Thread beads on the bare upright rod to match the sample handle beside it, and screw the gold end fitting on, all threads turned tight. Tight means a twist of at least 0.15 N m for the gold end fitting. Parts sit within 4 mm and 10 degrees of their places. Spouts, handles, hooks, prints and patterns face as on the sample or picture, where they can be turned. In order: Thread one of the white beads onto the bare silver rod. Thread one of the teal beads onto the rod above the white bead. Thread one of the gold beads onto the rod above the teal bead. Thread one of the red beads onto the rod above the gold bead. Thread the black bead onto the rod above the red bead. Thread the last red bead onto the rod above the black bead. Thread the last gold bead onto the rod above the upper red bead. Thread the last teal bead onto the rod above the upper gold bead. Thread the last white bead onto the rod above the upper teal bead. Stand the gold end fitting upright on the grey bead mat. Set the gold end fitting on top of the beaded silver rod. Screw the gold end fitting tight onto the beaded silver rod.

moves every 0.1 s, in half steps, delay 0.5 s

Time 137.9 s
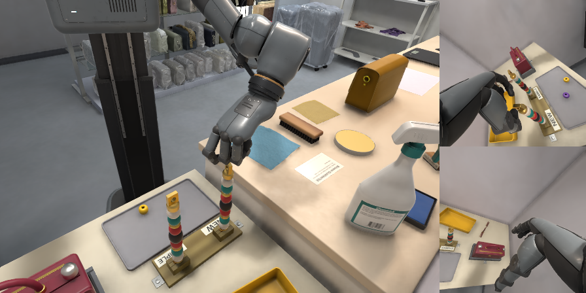C538 R419514340499600500524500403096t517487622i529606623m506607625r482607621e335505384 L510586353500600500566500575015t517476607i526432609m506457575r487460566e525567453

Lt500506508i501491510m500499511
Lt499519515i502477516m500485534
Lt500528514i502470512m500462545
Lt500528506i502477504m500443534
Lt501517500m500459515
Lt500509498i501495498m500474501
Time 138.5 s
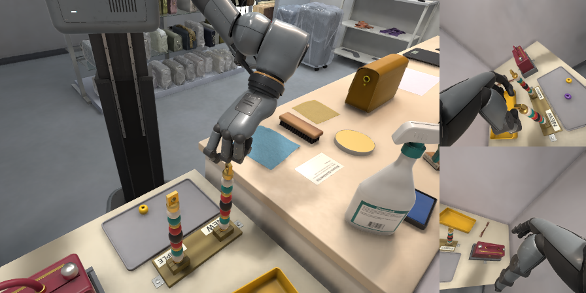C538 R419514340499600500524500403096t517487622i529606623m506607625r482607621e335505384 L510585353500600500565500576016t517476608i526430610m506457576r487460566e525567453

Lt500504499m500488499
Lm500493499
Le513490505
Le537466511
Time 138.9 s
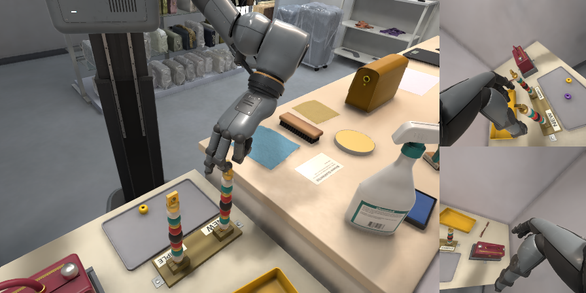C538 R419514340499600500524500403096t517487622i529606623m506607625r482607621e335505384 L510585353500600500565500576087t517507623i529397625m506410625r487460566e525567453

Le552446516
Le554436514
Le549434511
Le541432508
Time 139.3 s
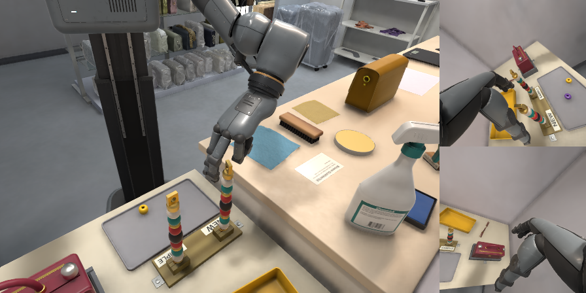C538 R419514340499600500524500403096t517487622i529606623m506607625r482607621e335505384 L510585353500600500565500576096t517513622i529398625m506393625r487460566e526566453

L498500500500500500500e536432505
Le530432502
L500500502e524434500
Le518440499
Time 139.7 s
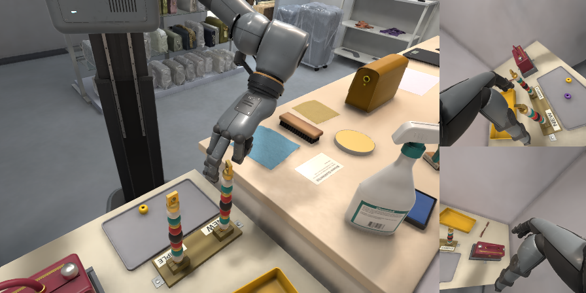C538 R419514340499600500524500403096t517487622i529606623m506607625r482607621e335505384 L510585352500600500565500576096t517513622i529398625m506393625r487460566e537553456

L502500502
hold
L500500500
hold
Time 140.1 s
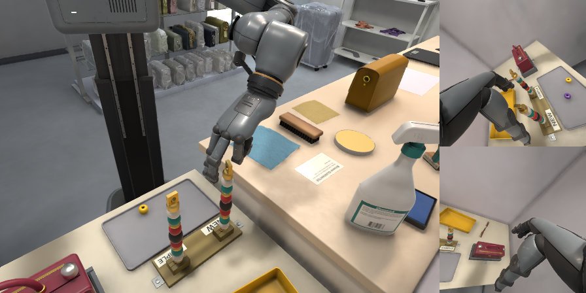C538 R419514340499600500524500403096t517487622i529606623m506607625r482607621e335505383 L510585352501600500565499576096t517513622i529398625m506393625r487460566e544538457

hold
L500500500500486500500t500495501i500503500m500505500
L500500502500470500500t500490502i499508500m500511500
L499502504500450500500t500487501i499509499m500512500
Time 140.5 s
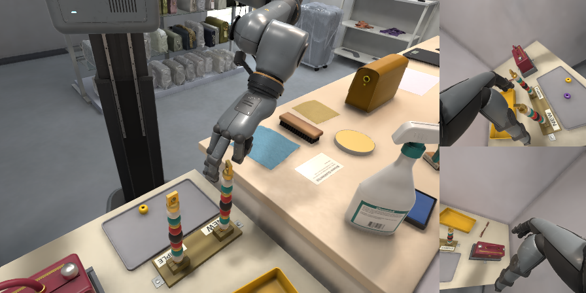C538 R419514340499600500524500403096t517487622i529606623m506607625r482607621e335505383 L510585353500600500565500576096t517513622i529398625m506393625r487460566e545534457

L499504504500432500500t500486500i499506498m500512500
L499502504500426500500t500489500i499507499m500512500
L497504504500424500500t500488500i499511500m500512500
L498504502500424500500t500486500i499513500m500512500
L498502500500424498500t500487500i499512500m500512500
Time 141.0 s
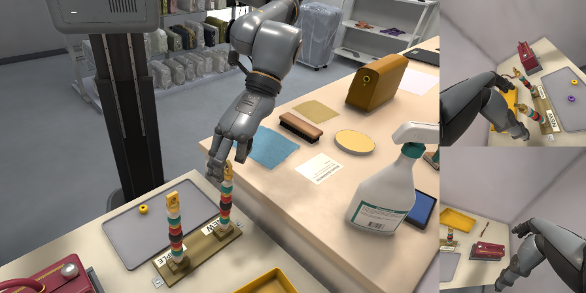C538 R419514340499600500524500403096t517487622i529606623m506607625r482607621e335505383 L510586353500600500546499589081t517503624i528407626m506403624r487460566e546534460

L498502500500424498500t500490500i499510500m500511500
L498502502500424498500t501493499i500504499m500504499r500500499
L500504502500424498500t500502500i500501500m500501500r500500501e470534454
L500504502502424498500t500502500m500501500
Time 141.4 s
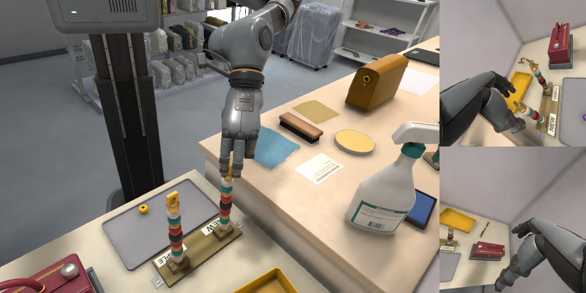C538 R419514340499600500524500403096t517487622i529606623m506607625r482607621e335505383 L510586354500600500491500600052t517487624i527419625m506418625r487460566e545539461

L498504502502424500500t501487497i499507499m500508498r500500499
L498504500502424498500t500499500i500501500m500502500r500500499
L498504500502424498500t500493499i500504499m500503499
L496504501502428498500t499505502i500498501m500497502r500500501e467494439
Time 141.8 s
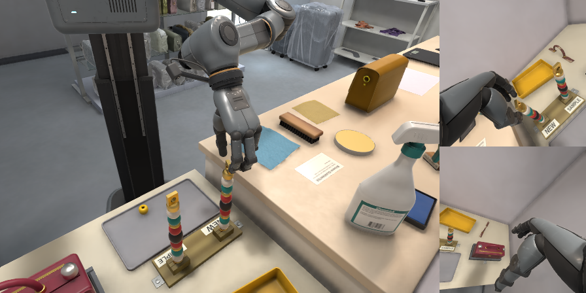C538 R419514340499600500524500403096t517487622i529606623m506607625r482607621e335505383 L510587354500600499439500579034t517478623i526427624m506427624r487460566e540547454

L496502501502442498500m500498501e500444445
L500500500502460498500t500504501e514428458
L504500503502480500500
hold
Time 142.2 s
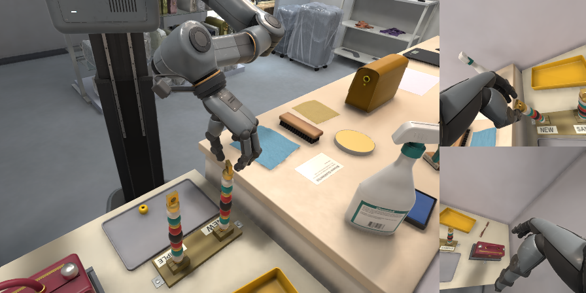C538 R419514340499600500524500403096t517487622i529606623m506607625r482607621e335505384 L510588354500600499406500533026t517474623i526430624m506431624r487460566e529555442

hold
L498498500500500500500
hold
hold
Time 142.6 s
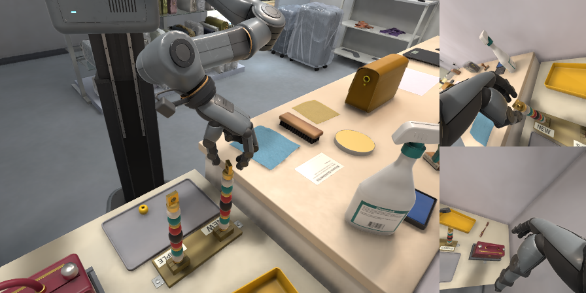C538 R419514340499600500524500403096t517487622i529606623m506607625r482607621e335505384 L509588354500600500400500502031t517477624i526429625m506429625r487460567e530545433

L502504498500502500500t500496500i500504500m500503500e506488499
L502506498498504500500t500490500i499509500m500508500e510480500
L502504498498506502500t500488500i499512500m500512500e510482502
L502506498500506502500t500495499i500503499m500502499e506488501
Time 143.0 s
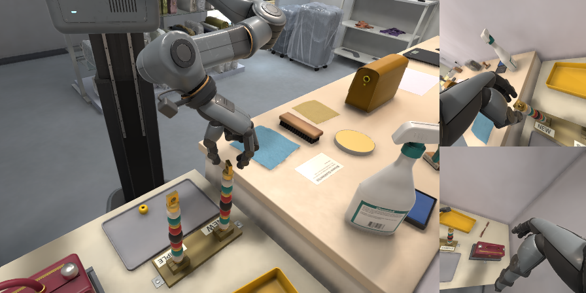C538 R419514340499600500524500403096t517487622i529606623m506607625r482607621e335505384 L509588354500600500400500502031t517477624i526429625m506429625r487460567e530545433

L502504498500506500500t502483494i499509497m500508496r500500498e504492501
L500502498500508500500t500501500i500503500m500504500r500499500
L500498500500516500500t501490497i499508498m500506499r500500499
L500498502500530500500t502478491i499514495m500509496r500500497
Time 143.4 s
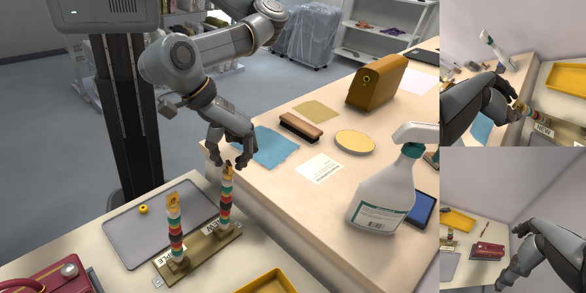C538 R419514340499600500524500403096t517487622i529606623m506607625r482607621e335505383 L510589354500600499400500504015t517469624i525437625m506437625r487460567e531542433

L502500500500554500500t504467483i499517492m500513492
L500500500500576502500t504472486i499515493m500511494r500500497
L500500502500588502500t504474488i499516494r500500497
L500498502498590502500t504477489i499515494m500510495
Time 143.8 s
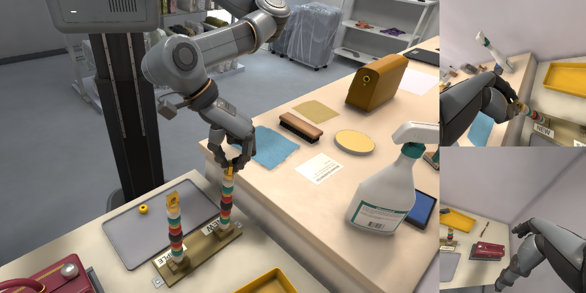C538 R419514340499600500524500403096t517487622i529606623m506607625r482607621e335505384 L510589353500600500401500512005t517464623i525441624m506443623r487459566e533540434

L500500500498590502500t503479491i499514495m500509496r500500497
L500500500500588502500t503482493i499511496m500508497
L500500500500588502500t503485494i499510496m500507497r500499497
L500500500498588502500t502487495i499509496m500506497
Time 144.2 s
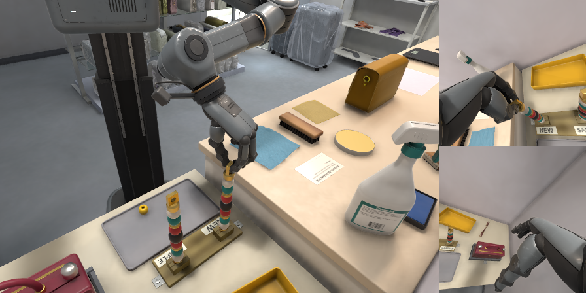C538 R419514340500600500524500403096t517487622i529606623m506607625r482607621e335505384 L510589353500600500420500559001t517460622i524442624m506444622r487460562e541535444

L502500498498586502500t502489496i499508497m500504498
L502500498500582502500t502490497r500499499
L500500498500578502500t502488496
L500500498500576502500t502487495m500505498r500499499
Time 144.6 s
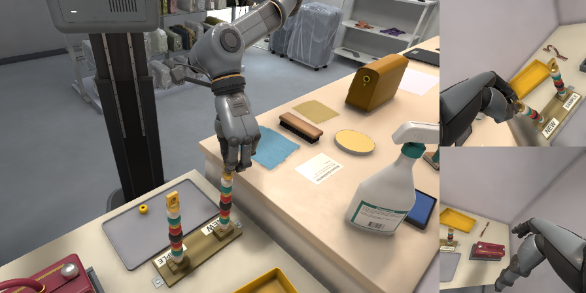C538 R419514340500600500524500403096t517487622i529606623m506607625r482607621e335505384 L510589353500600500474500597002t517461622i524442624m506444623r487459559e547527456

L500500498500576500500
L498500498500578500500t502486495i499510497
L498500500500582502500
L498500500500586502500e476526443
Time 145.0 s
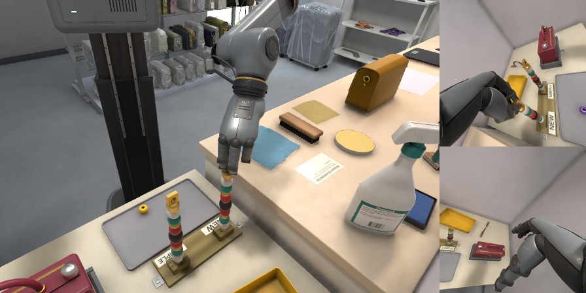C538 R419514340499600500524500403096t517487622i529606623m506607625r482607621e335505384 L510589353500600500535500594002t517462622i524442624m506444623r487458557e548520458

L498500500500582500500t502487496i499509497
L498500500500564500500t502488496i499508497
L498500502500542500500t501490496m500504498
L498500502500520500500t501493498i500506498m500502499
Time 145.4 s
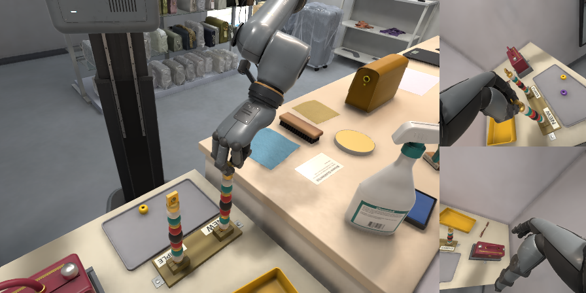C538 R419514340499600500524500403096t517487622i529606623m506607625r482607621e335505384 L510589353500600500581500558002t517462622i524442624m506444623r486457556e545522450

Lt501496499i500504499m500501500
L502500502
hold
Li500505498
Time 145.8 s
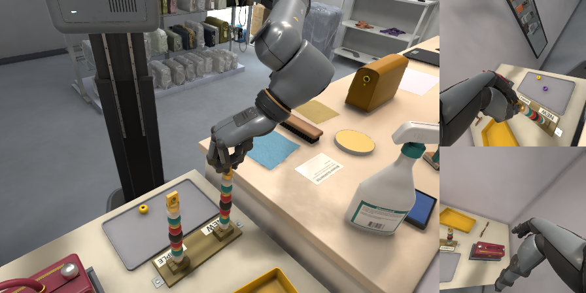C538 R419514339499600500524500403096t517487622i529606623m506607625r482607621e335505384 L510589352499600499599501514002t517462623i524443624m506444623r486457556e540526439

hold
L500500500500490498500t500498500i500502500m500501500
L500500500502476498500t500501500i500499500m500499500
L500500502502448498500i500499500m500499500
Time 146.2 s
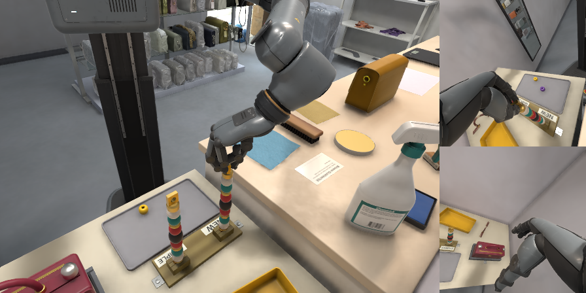C538 R419514340499600500524500403096t517487622i529606623m506607625r482607621e335505384 L510589353499600499599501512003t517463623i524442625m506443623r486457556e540527439

L502502502500418498500t500502500i500498500m500498500e533470565
L504502503498410498500t500502500i500497500m500498500
L502498502498416500500t500504500i500495500m500496500
L498498502498422500500t500509500i501490500m500490500r500502504
L498500500500426500500t500509500r500501505
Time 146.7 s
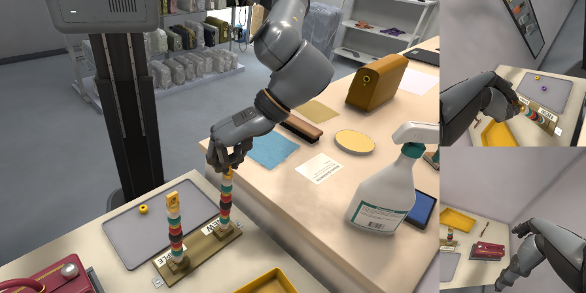C538 R419514340500600500524500403096t517487622i529606623m506607625r482607621e335505384 L510589352501600501595499532006t517464623i525442625m506442624r486457556e542525443

L498500500500426500500m500494501r500500506
L498500502498424500500r500501506
L498500502498416500500r500501505
L498498500498408500500
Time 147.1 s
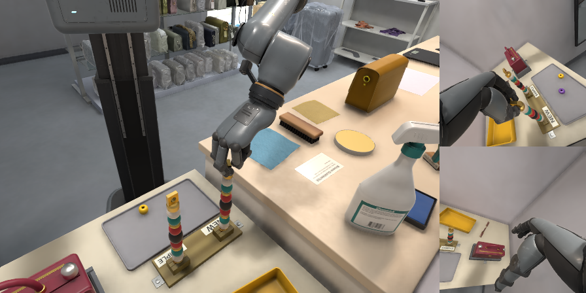C538 R419514340499600500524500403096t517487622i529606623m506607625r482607621e335505383 L510590353502600501557498582016t517469623i525436625m506437624r487458557e547519455

L498498498498402498500
L500500498498400498500r500500501
L500500498500398498500
L500500500500396498500
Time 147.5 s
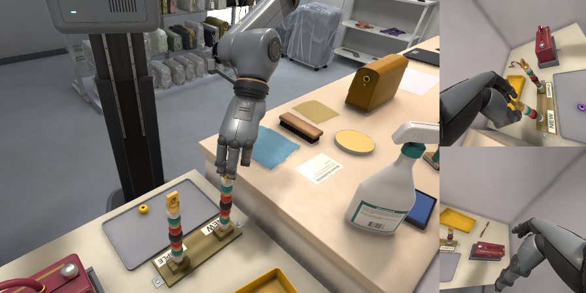C538 R419514340499600500524500403096t517487622i529606623m506607625r482607621e335505383 L510590353501600501510499599028t517475623i526430625m506431625r487459564e548522458

L498500502500396498500e451542424
L498500502502402498500
L498500500503422496500
L498500500502446498500e467510459
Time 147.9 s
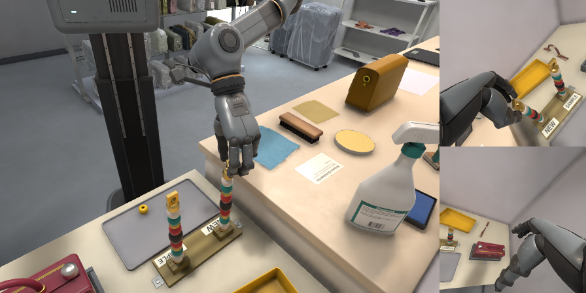C538 R419514340499600500524500403096t517487622i529606623m506607625r482607621e335505383 L510589353500600500441500581028t517475623i526430625m506431625r487460567e543532449

L500498502502474498500
L500498502502492498500
hold
hold
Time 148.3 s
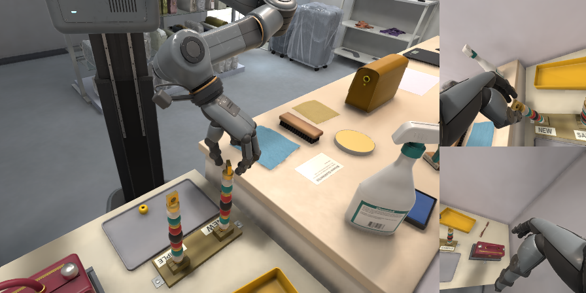C538 R419514340499600500524500403096t517487622i529606623m506607625r482607621e335505384 L510589353500600499402500520028t517475623i526430625m506431625r487460567e533541435

L500500500500504502500t500498501i500503500m500503500e507490503
Lt500493501i499509500m500509500e511482504
L502498500500506502500t500491500i499509500e510482502
L502498500500506502500t501489497i500506498m500505498r500500499e509484504
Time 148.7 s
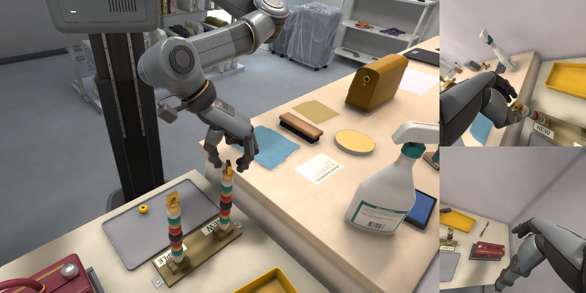C538 R419514340499600500524500403096t517487622i529606623m506607625r482607621e335505384 L510589353501600500400501502028t517475623i526430625m506431625r487460567e531541432

L502500502500506500500t500498500i500502500m500502500r500501500e507488503
L500500502500508500500t500499500i500501500m500501500r500501500
L500498500500516500500t501486495i499508498m500507497r500500498
L500500500500530500500t504470487i499516494m500515493r500500497
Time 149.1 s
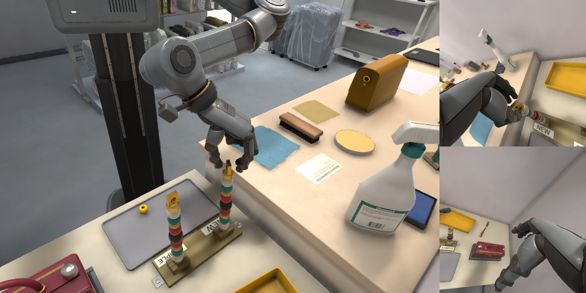C538 R419514340499600500524500403096t517487622i529606623m506607625r482607621e335505384 L510589353500600500400500505015t517470624i525438625m506438625r487460567e532538432

L500500500500554502500t505466483i498519492m500516492r500500497
L502500500500576502500t505471485r500500497
L502500502498586502500t504472486m500513494r500500497
L500500502498590502500t504476488i499516493m500511494r500500497
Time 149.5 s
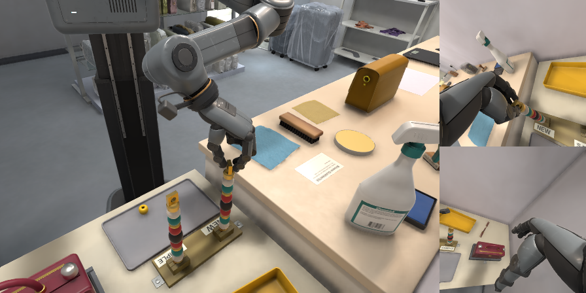C538 R419514340499600500524500403096t517487622i529606623m506607625r482607621e335505383 L510589353500600500401500512006t517464623i525441624m506442623r487460566e534536433

L500500500500590502500t503479490i499515494m500510495r500500497
L500500500500590502500t503482492i499512496m500508496
L500500500498588502500t502484494i499511496m500507497r500499498
L500500500498588502500t502486495m500506498r500499498
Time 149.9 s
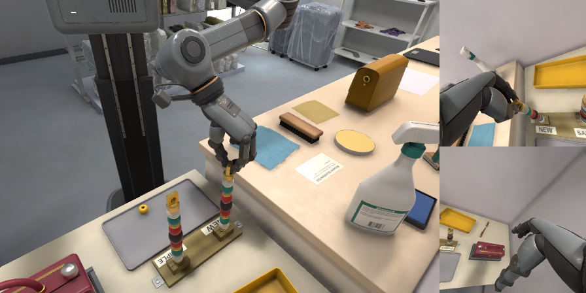C538 R419514340500600500524500403096t517487622i529606623m506607625r482607621e335505383 L510589353500600500420500559001t517460622i525442624m506444623r487460562e541531444

L500500500500584502500t502487496i499509497m500505498e507456516
L500500498500580502500t502489496i499508497r500499499
L502502498500576502500m500504498
L502502498500572502500t501490496r500498499
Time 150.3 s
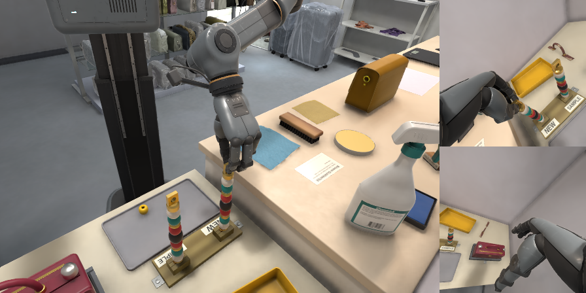C538 R419514340500600500524500403096t517487622i529606623m506607625r482607621e335505383 L510589353500600501467500594001t517461622i525442624m506444623r487460559e547524456

L500500498500572502500t501489496
L498500498500574502500t501486495m500505498e490526468
L498500498500578502500t502484494i499509496
L498500500500582502500m500506497
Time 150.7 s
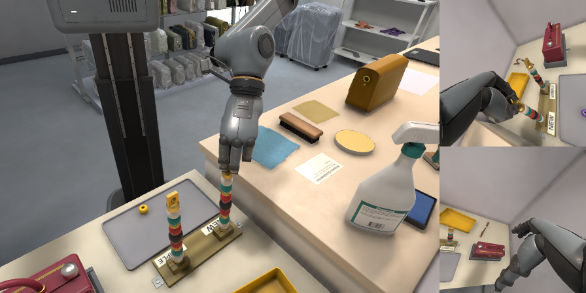C538 R419514340499600500524500403096t517487622i529606623m506607625r482607621e335505384 L510589353500600500534500594002t517462622i524442624m506444623r487458557e548516457

L496500501500584500500i499510496m500507497
L496498501500570500500t502484494i499511496
L498498500500550500500t502483493
L500500500500526500500t502485495i499510497m500506498
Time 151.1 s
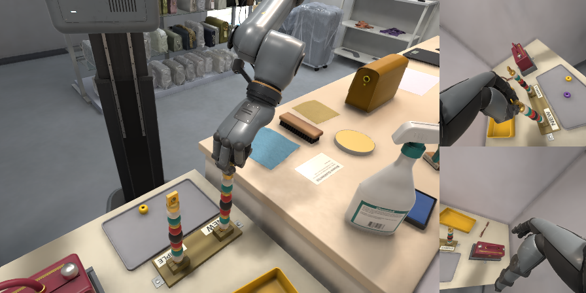C538 R419514340499600500524500403096t517487622i529606623m506607625r482607621e335505384 L510590353500600500574500567002t517462622i524442624m506444623r486457556e545520450

Lt501490497i499507498m500504499
Lt501491497
Lt501492498i500506498m500503499
L500500500t501493498i500505498
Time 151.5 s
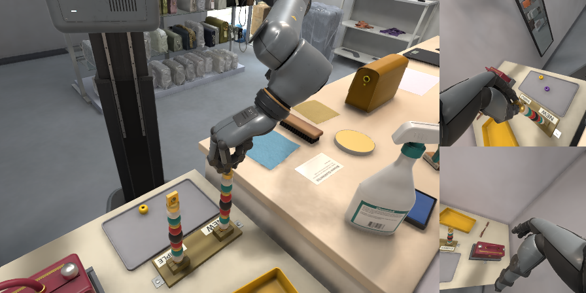C538 R419514340499600500524500403096t517487622i529606623m506607625r482607621e335505384 L510590353499600500598501519002t517462622i524443624m506445623r486457556e540525439

Lt501495499i500504499m500502499
L500500500500488498500t500498499i500502499m500501499
L500500500500470498500t500500499i500499500m500499500e516484525
L502502502500440498500t500501500m500499500
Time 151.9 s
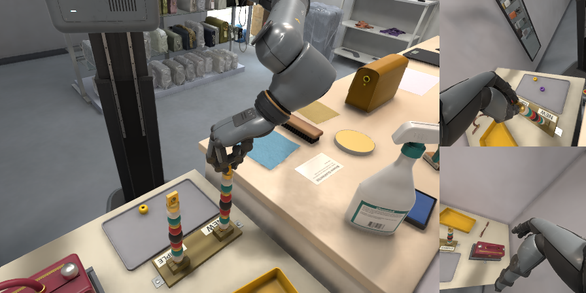C538 R419514340499600500524500403096t517487622i529606623m506607625r482607621e335505384 L510589353499600500599501512002t517463623i524442624m506444624r486457556e540526438

L504500503500414498500t500501500i500498500m500498500
L503500505498412500500t500502500i500497500m500498500
L502498502498420500500t500505500i501494500m500494500r500500501
L498500500500426500500t500510500i501491500m500490500r500501505
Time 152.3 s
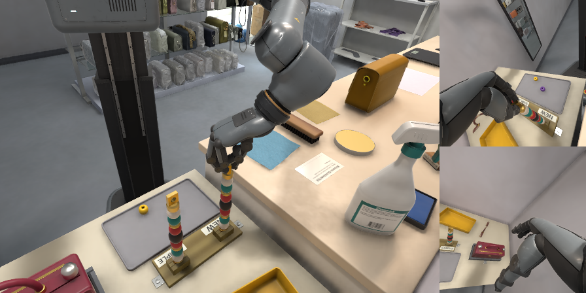C538 R419514340499600500524500403096t517487622i529606623m506607625r482607621e335505384 L509589352500600500598500522004t517464623i524442624m506443624r486457556e541524440

L496500499498428500500t500509501m500491501r500503506
L498500502498430500500r500502507
L498500502500426502500r500501505
L500500502500418500500r500500504
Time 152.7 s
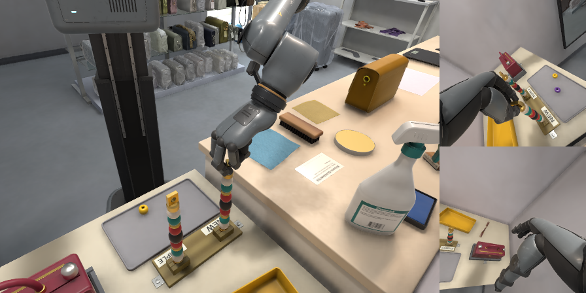C538 R419514340499600500524500403096t517487622i529606623m506607625r482607621e335505383 L511590353501600500572499570008t517465623i525440624m506441624r486457556e547518453

L500500500498410498500
L500500498498402498500i500499500
L500498498498398500500
L498500500500396498500
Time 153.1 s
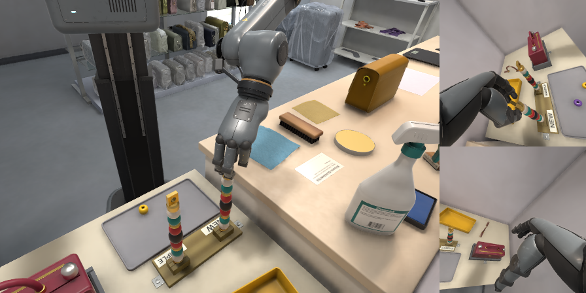C538 R419514340500600500524500403096t517487622i529606623m506607625r482607621e335505383 L510590353501600501525499597027t517475624i525432624m506431624r487460564e548518458

L500500500500396498500e461544426
L500500500502396498500
L500500500502402498500
L498500502502422498500
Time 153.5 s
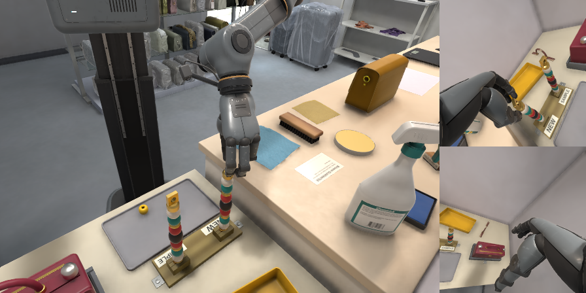C538 R419514340499600500524500403096t517487622i529606623m506607625r482607621e335505384 L510590353500600500457500590028t517475624i526431624m506431625r487460567e545528452

L498500502502446498500e467508457
L498498502502472498500
L500498502
hold
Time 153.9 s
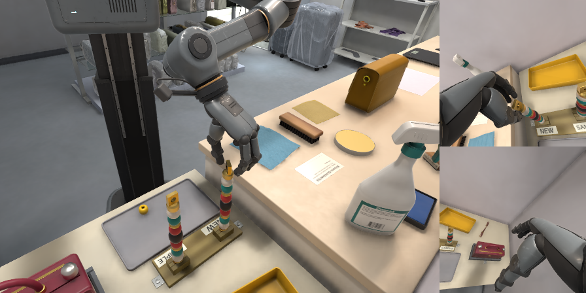C538 R419514340499600500524500403096t517487622i529606623m506607625r482607621e335505383 L510590353500600499404500527028t517475624i526430624m506431625r487460567e536537437

hold
L500500498500504500500t500497500i500501500m500503500
Lt500491500i499507500m500508500
L500500500502506500500t500489500i499511500m500511500
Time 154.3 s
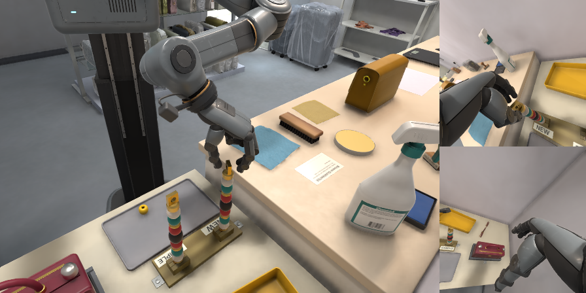C538 R419514340499600500524500403096t517487622i529606623m506607625r482607621e335505384 L510589354500600500400500501028t517475624i526430624m506431625r487460567e532539432

L500500500502506500500t500495500i499510500m500505500
L500500500500506500500t500496500i500505500m500504500
L500500500500508500500t501495498i500501499m500503499
L500502502500516500500t502483494i500506497m500508496r500500498
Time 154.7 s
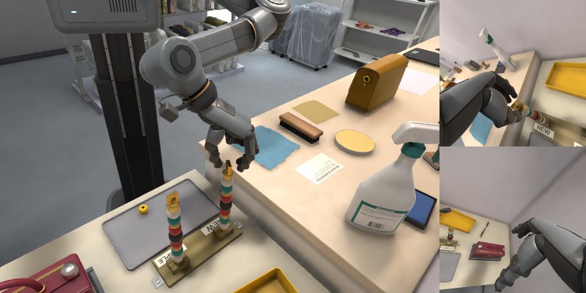C538 R419514340499600500524500403096t517487622i529606623m506607625r482607621e335505384 L510589353500600500400500503025t517474624i526431624m506433625r487460567e532538432

L500500502500530502500t503476490i499511496m500511495r500500497
L500500500500554502500t502480492i499512496r500500497e534472537
L502498500498576502500t502480492m500509496r500500497
L502498502500588502500t502481492m500508496r500500497
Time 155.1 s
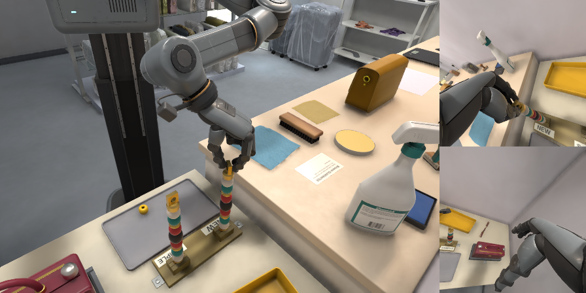C538 R419514340499600500524500403096t517487622i529606623m506607625r482607621e335505383 L510589353500600500400500508008t517466624i525441625m506441625r487460567e533538432

L500500502500590502500t502483493i499509496m500507496r500500497
L500500500500588502500t502485494i499508497m500506497r500500497e532458559
L500500498500588502500t502487495i499507497m500505497
L500498498498590502500t502488496r500499497
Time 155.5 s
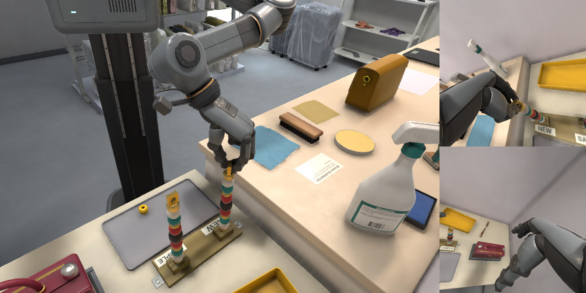C538 R419514340500600500524500403096t517487622i529606623m506607625r482607621e335505384 L510590353500600500407500538002t517462622i525442624m506445623r487459563e539533440

L500498500497590504500
L500500500499586504500t502486495m500506497
L500500498500584502500t502485494i499508497r500499499e503454496
L500500498500578502500t502484494i499509497m500507497
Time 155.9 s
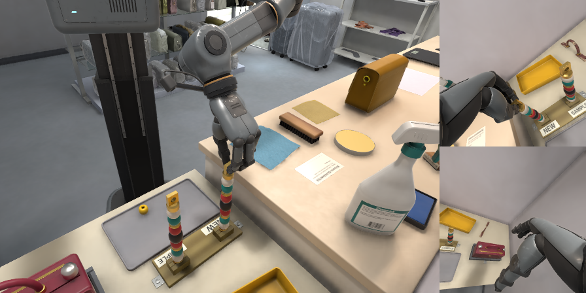C538 R419514340500600500524500403096t517487622i529606623m506607625r482607621e335505383 L510590353501600501451499587002t516462622i525442624m506445623r487459560e546525453

L503500496500570502500t502483494r500499499
L500500498500570500500i499510497m500508497
L498498500500574500500
L498498500500578502500t502485495i499509497m500507497
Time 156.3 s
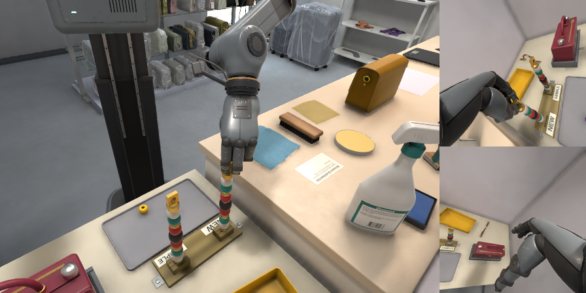C538 R419514340499600500524500403096t517487622i529606623m506607625r482607621e335505383 L510590353501600501523499597002t517462622i525442624m506445623r487458557e548517457

L498500500500584502500t502487495i499508497m500506497
L496500499500584502500t502489496i500506498m500505498
L496498499500568500500t501491497i500505498m500504498
L498498500500546500500t501492497m500503498
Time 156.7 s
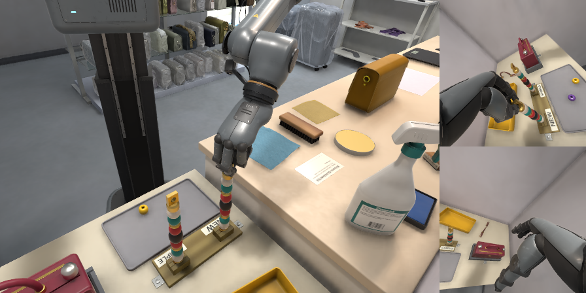C538 R419514340499600500524500403096t517487622i529606623m506607625r482607621e335505384 L510590353501600500570499572002t517462623i525442624m506445623r486457556e546515451

L500498502502524500500
Lt501493498
Lt501489497i500506498m500505498
Lt501487495i499507497m500506497
